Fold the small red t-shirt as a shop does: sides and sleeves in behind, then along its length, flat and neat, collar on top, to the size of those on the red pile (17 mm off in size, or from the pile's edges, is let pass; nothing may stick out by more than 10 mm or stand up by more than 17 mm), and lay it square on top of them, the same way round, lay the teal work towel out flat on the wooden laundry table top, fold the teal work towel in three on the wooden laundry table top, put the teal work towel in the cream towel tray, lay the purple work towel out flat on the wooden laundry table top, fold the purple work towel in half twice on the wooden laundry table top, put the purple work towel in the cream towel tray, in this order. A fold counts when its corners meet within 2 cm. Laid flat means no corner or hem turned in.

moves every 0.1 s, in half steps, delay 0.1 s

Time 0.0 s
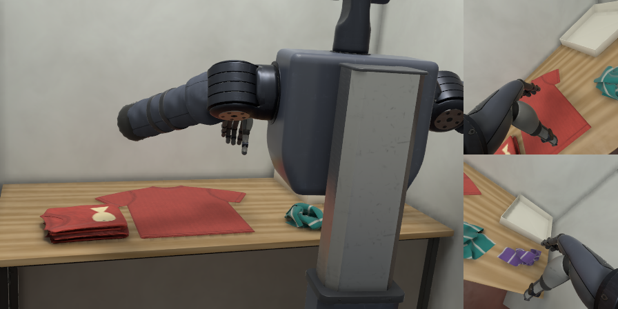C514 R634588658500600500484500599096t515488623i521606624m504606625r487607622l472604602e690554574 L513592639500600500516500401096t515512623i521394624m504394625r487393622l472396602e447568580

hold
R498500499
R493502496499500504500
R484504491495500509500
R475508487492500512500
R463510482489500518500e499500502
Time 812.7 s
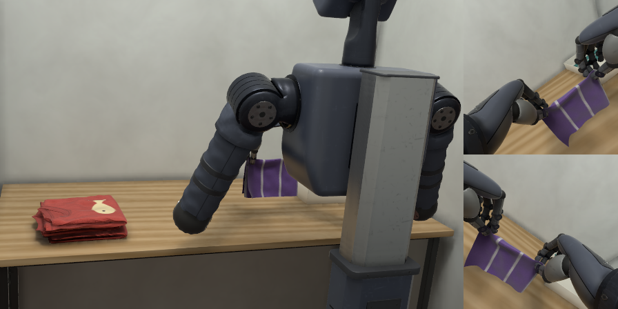C514 R555606669474594524459467585002t515540622i521557625m504558624r488554622l472556609e638619618 L521606659507594534515533407000t516462626i523448626m504447627r487453622l473451610e484620568

B508501491
L506492485 B516500472
R505502505 B526500456
L501510519 B533499448
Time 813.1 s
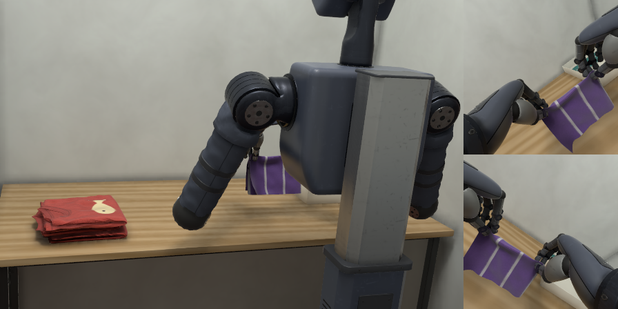C514 R563604674476593527466466588002t515540622i521557625m504558624r488554622l472556609e641619619 L528604665510593535508535407000t516462626i523448626m504447627r487453622l473451610e484620581

B539499440
L503498497500502500500 B543498433
R504496495 L504496495 B544498429
R504500501500502500500 B542498429
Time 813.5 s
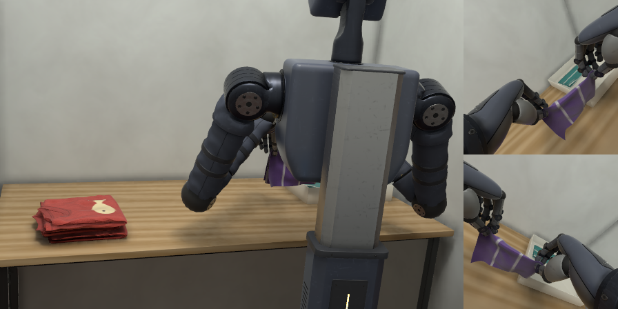C514 R584604692482593531484466593002t515540622i521557624m504558624r488554622l472556609e651619622 L549604690517593532489534407000t516462626i523448626m504447627r487453622l473451610e488620616

B539498435
B535499442
B528499454
R497498495 B519500467
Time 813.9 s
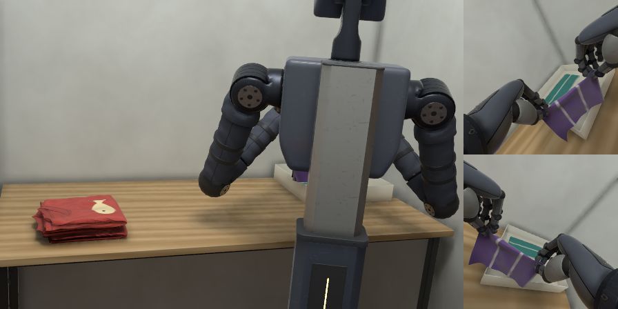C514 R606605703487594533501467594002t515540622i521556624m504558624r488554622l472556609e658619623 L570605708522593528473533410000t516462626i523448626m504447627r487453622l473451610e498620644

L497498497 B510500482
hold
R495498496 L495498495
L497498497
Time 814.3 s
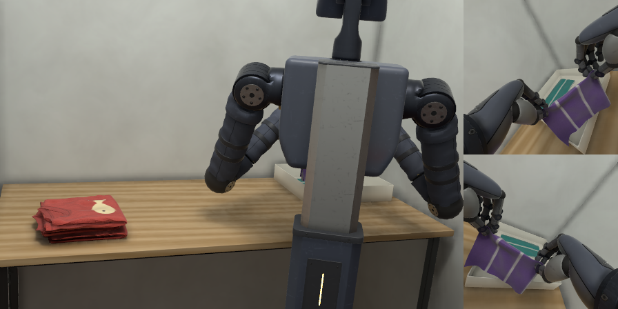C514 R609605705488593534503467594002t515540622i521556624m504558624r488554622l472556609e660619623 L574605711523593528471534411000t516462626i523448626m504447627r487453622l473451610e500620649

hold
R501500502500498500500
hold
hold
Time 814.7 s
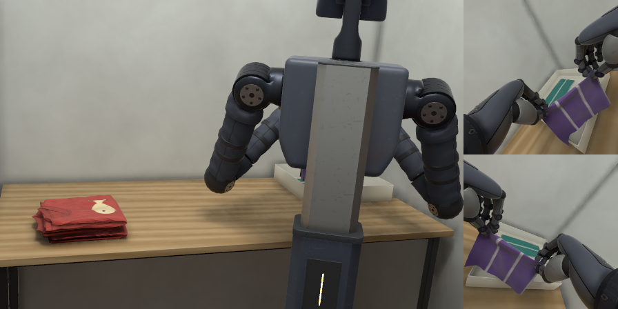C514 R609605705488593534503466594002t515540622i521556624m504558624r488554622l472556609e660619622 L574605710523593528470534411000t516462626i523448626m504447627r487453622l473451610e500620649

hold
hold
hold
hold
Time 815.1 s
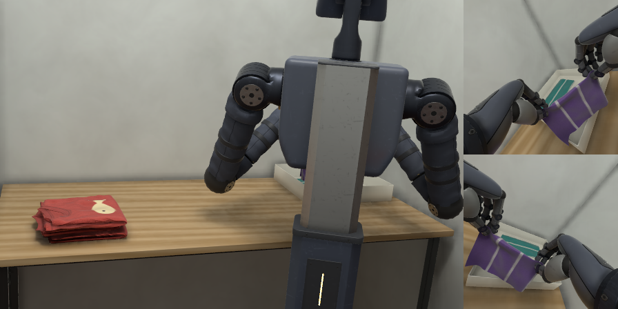C514 R609605704488593534503466594002t515540622i521556624m504558624r488554622l472556609e660619622 L574604710523593528470534411000t516462626i523448626m504447627r487453622l473451610e500620649

hold
hold
hold
hold
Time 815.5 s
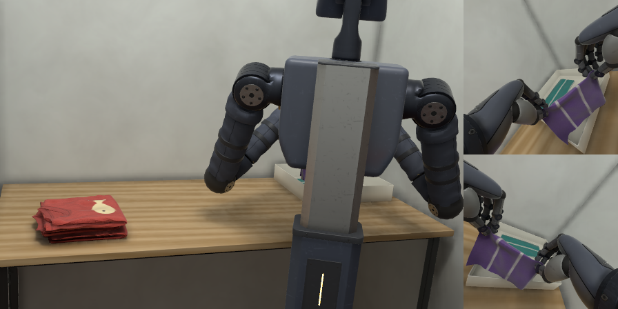C514 R609605704488593534503466594002t515540622i521556624m504558624r488554622l472556609e660619622 L574604710523593528470534411000t516462626i523448626m504447627r487453622l473451610e500620649

hold
hold
hold
hold
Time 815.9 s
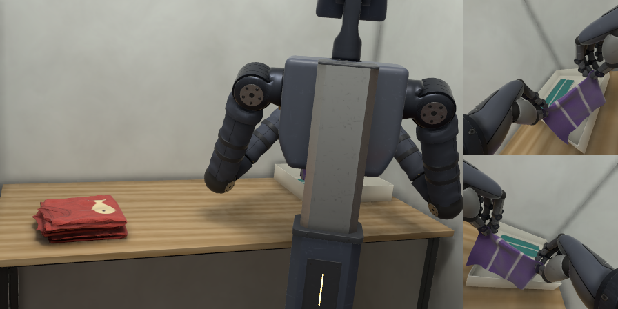C514 R609605704488593534503466594002t515540622i521556624m504558624r488554622l472556609e660619622 L574604710523593528470534411000t516462626i523448626m504447627r487453622l473451610e500620649

hold
hold
hold
hold
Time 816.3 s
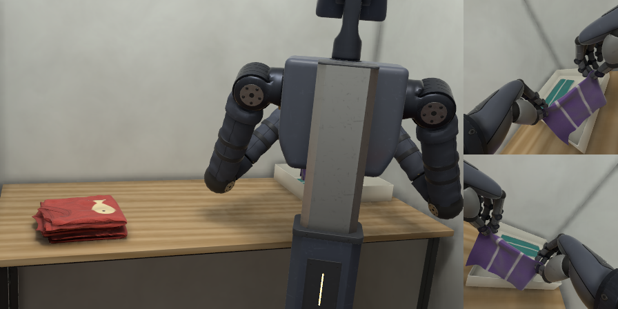C514 R609605704488593534503466594002t515540622i521556624m504558624r488554622l472556609e660619622 L574605710523593528470534411000t516462626i523448626m504447627r487453622l473451610e500620649

hold
hold
hold
hold
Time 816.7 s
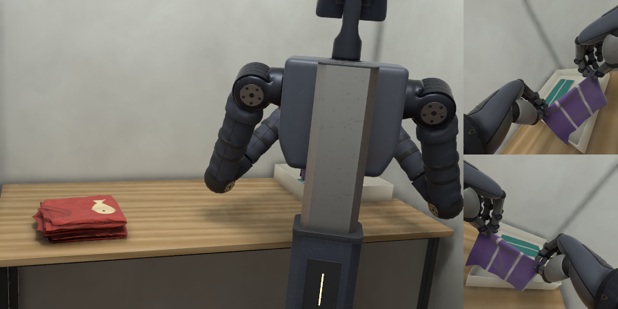C514 R609605704488593534503466594002t515540622i521556624m504558624r488554622l472556609e660619622 L574604710523593528470534411000t516462626i523448626m504447627r487453622l473451610e500620649

hold
hold
hold
hold
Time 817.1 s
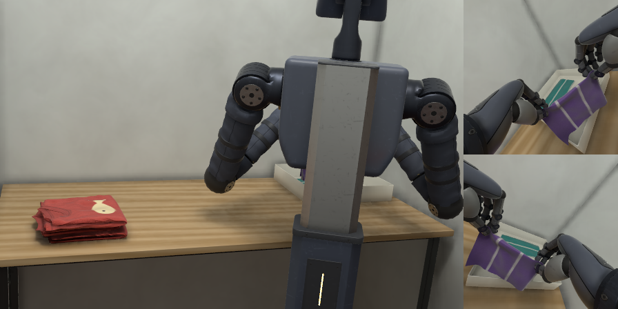C514 R609605704488593534503466594002t515540622i521556624m504558624r488554622l472556609e660619622 L574604710523593528470534411000t516462626i523448626m504447627r487453622l473451610e500620649

hold
hold
hold
hold
hold
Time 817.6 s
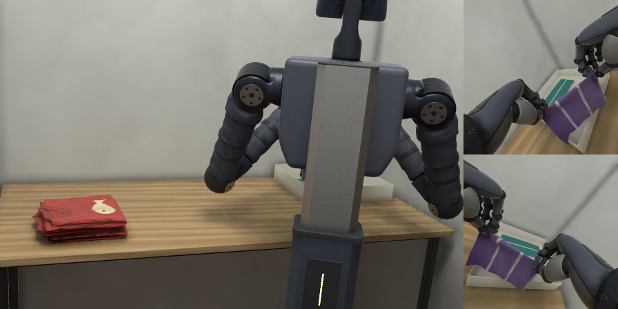C514 R609605704488593534503466594002t515540622i521556624m504558624r488554622l472556609e660619622 L574604710523593528470534411000t516462626i523448626m504447627r487453622l473451610e500620649

R502500501 L502500499
R506500500500498500500 L505500497500498500500
R511500499500496500500 L508500494500496500500
R518498496500494500500 L513498491500494500500
R521498498500490500500 L520500487500492500500
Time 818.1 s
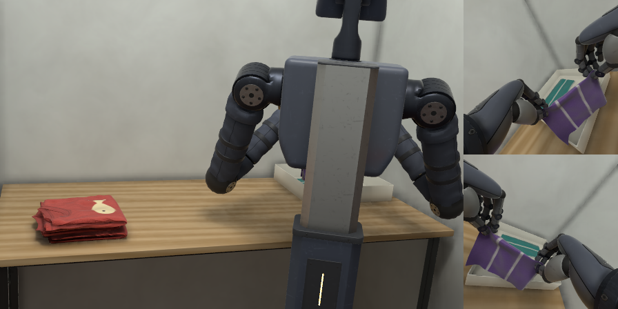C514 R610605704488593533501466594002t515540622i521556624m504558624r488554622l472556609e661618622 L575605710522593528472534410000t516462626i523448626m504447627r487453622l473451610e501620649

R528500497500488500500 L525500486500490500500
R532500498499488502500 L528500483498486501500
R536500497498486501500 L530498481498484501500e538500512
R535500499498484499500 L532500480500484500500e529492522
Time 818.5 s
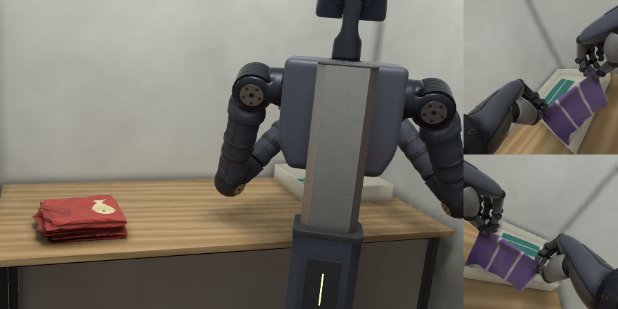C514 R616604704484594532493467594002t515540622i521556624m504558624r488554622l472556609e671614617 L580604706520594529480533408000t516462626i523448626m504447627r487453622l473451610e511622649

R535500501498484499500 L534500480500484500500e537496516
R536504504498484499500 L535502478496484499500
R536506504498482501500 L537504479496484501500
R536508504496482501500 L539508477496482501500
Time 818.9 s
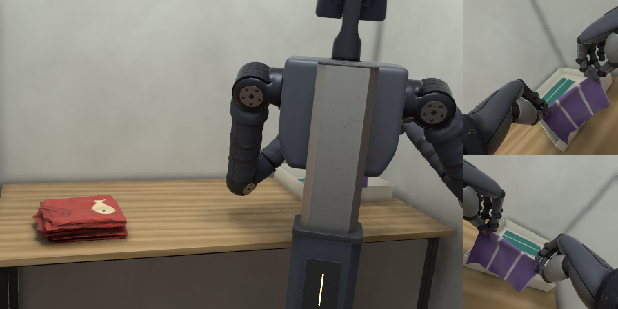C514 R623605704482594529482468593002t515540622i521557624m504558624r488554622l472556609e678610614 L587605702517594530490532406000t516462626i523448626m504447627r487453622l473451610e518621651

R534510503496482499500t500502500 L537510477496482501500
R530514504496480499500 L533514478496482499500
R524518504496482501500 L529516483496482499500e532494503
R517520505496486499500 L524520488496486499500e518490517
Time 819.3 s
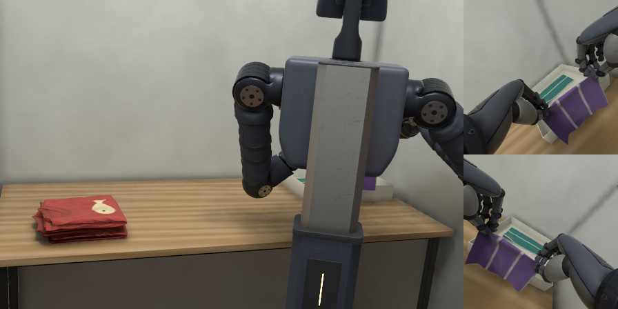C514 R631608705478595522467472590001t515541623i521557625m504558624r488554622l472556609e687603610 L595608697512595529505529404000t516462626i523448626m504447627r487453622l473451610e531621649

R513526506496488499500r500499500l500499500 L517522492494488498500e507490521
R507534504494492498500 L512532493494490498500e498492516
R505540504494494498500 L510538494494492498500e495498503
R501538504494496498500 L505538497492494498500
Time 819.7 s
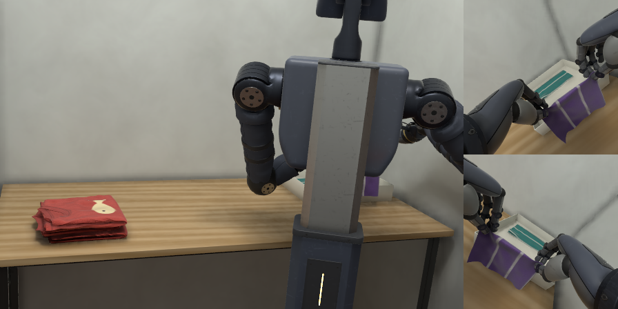C514 R633614705477596516460475588001t515541623i521557625m504558624r488553622l472555609e688602610 L599613695510596527514526404000t515462626i523448626m504447627r487453622l473451610e531620652

R500532508492496498500 L502534501492496498500
R495526519491498495500 L496530514492498498500
R490522530491500495500 L490526528490498497500
R486516536490502497500 L488520538488500497500
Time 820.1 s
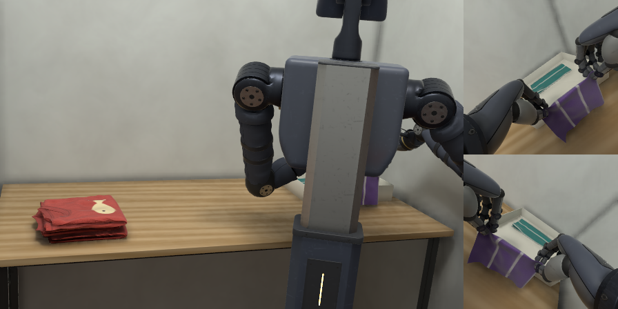C514 R633620707478597511458480589001t515541623i521557625m504558624r488553622l472555609e687603613 L599620696511597523517521404000t515462626i523448626m504447627r487453622l473451610e530621650

R488512538490502497500 L488512538488500497500
R488506538490500497500 L486506538490498497500
R488504536490500497500 L488504538491498495500
R488504536489502495500 L488506538489500495500
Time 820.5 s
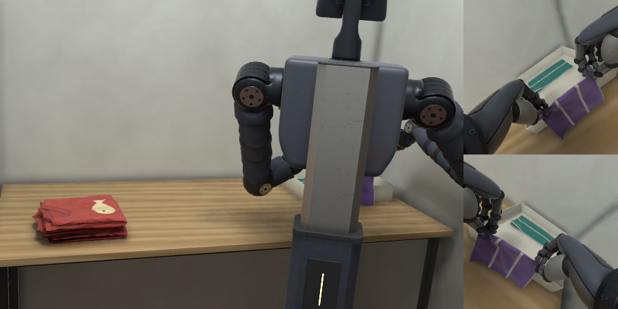C514 R630623716480598503458489590001t515541623i521557625m504558624r488553622l472555609e681604626 L596623705513598514518511402000t515462626i523448626m504447627r487453622l473451610e528620652

R489504534489502495500 L488506536489500495500
R490506530490502497500 L487506532490498497500e495492517
R491510526492502498500 L491508526490498497500
R495510519492502498500 L494510521493498496500
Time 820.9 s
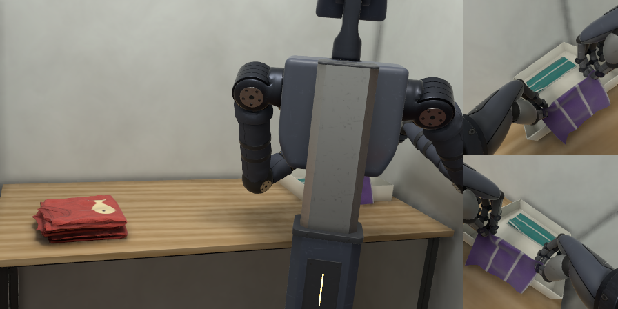C514 R628625722483598496459496591001t515541623i521557625m504558624r488553622l472555609e678603633 L594625711516599507519504402000t515462626i523448626m504447627r487453622l473451610e528619654

R496508514494502498500 L496508515495498496500
R495504509 L495506509
R496502505498500499500 L496502505
hold
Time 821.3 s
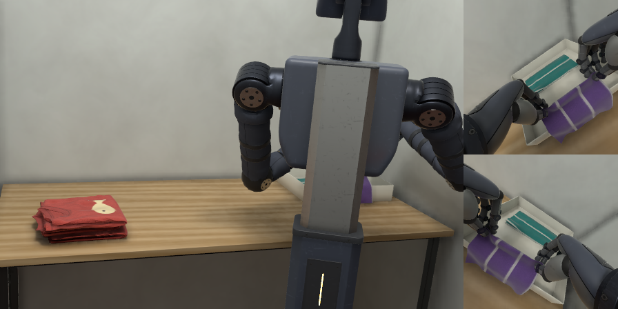C514 R627627726484598492460501592001t515541623i521557625m504558624r488553622l472555609e675602638 L593627715518598503520499402000t515462626i523448626m504447627r487453622l473451610e528619655

R500500500 L500500500498500499500
hold
hold
R499500502 L500500500
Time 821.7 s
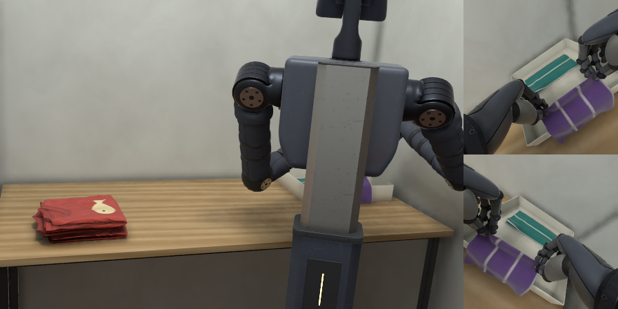C514 R627627726484598491460501592001t515541623i521557625m504558624r488553622l472555609e675602638 L593627715518598502520498402000t515462626i523448626m504447627r487453622l473451610e528619655

R499502504498500499500 L499502502
R498506506 L498506506498498499500
R498508508496502499500 L495508509496498499500
R497510512494502498500 L497510512497500497500
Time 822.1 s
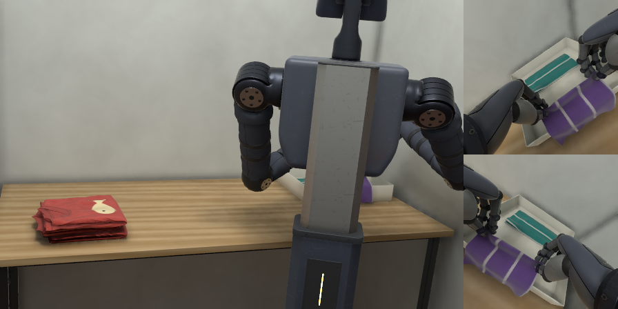C514 R627628727484598490460503592001t515541623i521557625m504558624r488553622l472555609e674602639 L593628716518598501521497402000t515462626i523448626m504447627r487453622l473451610e528619655

R494512515494502498500 L494512515495498496500
R494514515495502496500 L494514515494498498500
R494514515495502496500 L496514515494498498500
R496514515492502498500 L495516517492498498500e493496511
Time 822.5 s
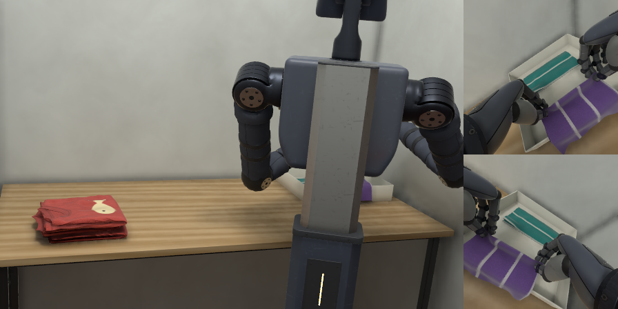C514 R626631730486598485462508592001t515541623i521557625m504558624r488553622l472555609e671601643 L592631719520598497522492403000t515462626i523448626m504447627r487453622l473451610e528618656

R496516515492502498500 L493516517493498496500e489492516
R493516517492502498500 L493514517493498496500e487492517
R493516517492502498500 L494514515492498498500e489492518
R495512517492502498500 L494514515492498498500e489490518
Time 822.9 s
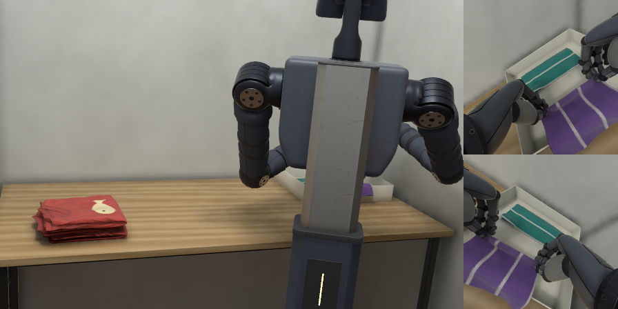C514 R625634733487597480463514592001t515541623i521557624m504558624r488553622l472555609e668600647 L591634722522597492523487404000t515462626i523448626m504447627r487453622l473451610e526617658

R496512515494502498500 L493514517493498496500e489490516
R495512517494504498500 L493514517493496496500e489490516
R493514517493504496500 L493512517492496498500e491488518
R493514517493502496500 L495512517492498498500e491488518
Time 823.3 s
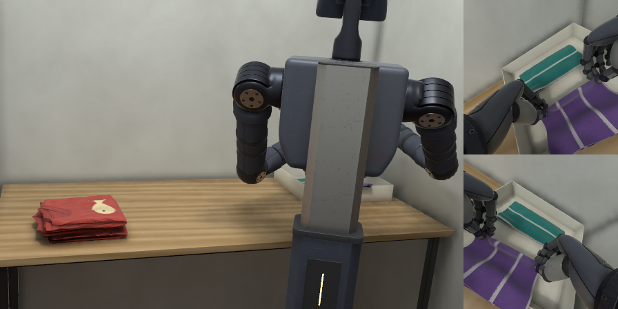C514 R624637736487596475465519592001t515541623i521557624m504558624r488553622l472555609e664598651 L590637725524596487525481405000t515462626i523448626m504447627r487453622l473451610e523615662

R493512519494502498500 L495512517494498498500e491490516
R495512519494502498500 L493512517494498498500e489490516
R495510517494502498500 L493512517495498496500e489488516
R495512517494502498500 L493512519495498496500e491488516
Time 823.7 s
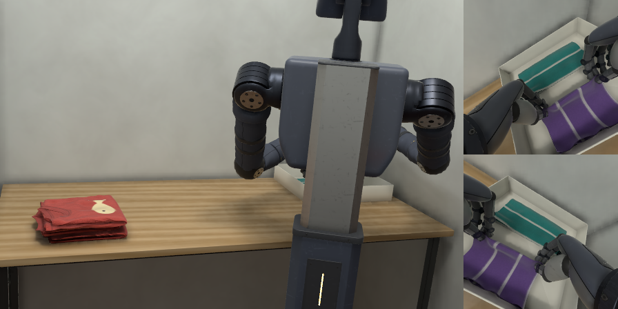C514 R623640740489595470467525591001t515541623i521557624m504558624r488553622l472555609e658595657 L589640730527595482526475407000t515462626i523448626m504447627r487453622l473451610e521612667

R493512517497502497500 L493512517494498498500e493488517
R494510513497502497500 L496508514496498499500e493488517
R497506510496502499500 L497506512496498499500e492488514
R498504508 L496504507
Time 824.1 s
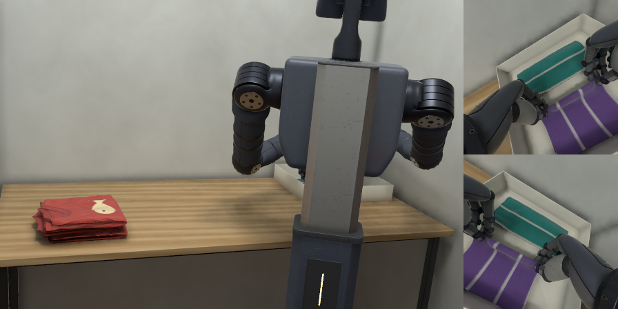C514 R622642743490594467469528591001t515541623i521557624m504558624r488553622l472555609e655593660 L588642732528594480527472408000t515462625i523448626m504447627r487453622l473451610e520610669

L499502504
R499500502
L500500500
hold
hold
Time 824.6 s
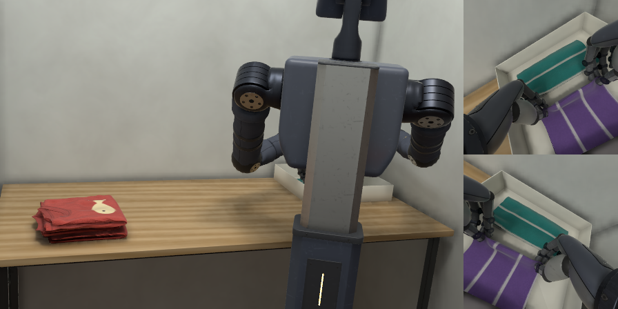C514 R621642744489594467469529591001t515541623i521557624m504558624r488553622l472555609e654592662 L587642733528594479527471408000t515462625i523448626m504447627r487453622l473451610e519609670

R500500500498500499500 L498502501498500499500
R499502502496500499500 L499502504496500499500
R498504506496500499500 L498504506496500499500
R496508507494500498500 L498506506494500498500
R496508507495502496500 L498508508494500498500
